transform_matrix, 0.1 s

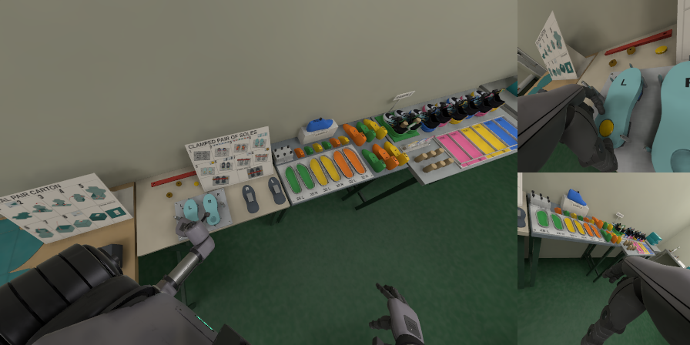R 296 -373 251, 0 0 -100, 100 0 0, 96, tips 15 -12 123, 26 105 124, 5 106 125, -16 106 122, -40 102 103. L 153 394 38, 0 0 -100, 19 -98 0, 27, tips 15 -17 108, 23 -74 110, 5 -44 68, -11 -40 61, -27 -39 55. Base. Head 32 64. Camera 213 33 949, 37 23 -90, 53 -85 0
right matrix: 0.000 1.000 0.000 0.296 1.000 0.000 0.000 -0.373 0.000 0.000 -1.000 0.251; gripper: 0.096; thumb: 0.015 -0.012 0.123; index: 0.026 0.105 0.124; middle: 0.005 0.106 0.125; ring: -0.016 0.106 0.122; little: -0.040 0.102 0.103
left matrix: 0.982 0.190 0.001 0.153 0.190 -0.982 0.002 0.394 0.001 -0.002 -1.000 0.038; gripper: 0.027; thumb: 0.015 -0.017 0.108; index: 0.023 -0.074 0.110; middle: 0.005 -0.044 0.068; ring: -0.011 -0.040 0.061; little: -0.027 -0.039 0.055
base: 0.000 0.000 0.000
head: 0.557 1.116

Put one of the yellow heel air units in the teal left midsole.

left matrix: 0.983 0.186 0.001 0.155 0.186 -0.983 0.002 0.395 0.001 -0.002 -1.000 0.044; thumb: 0.015 -0.018 0.108; index: 0.024 -0.075 0.110; middle: 0.005 -0.044 0.073; ring: -0.012 -0.040 0.064; little: -0.027 -0.038 0.059
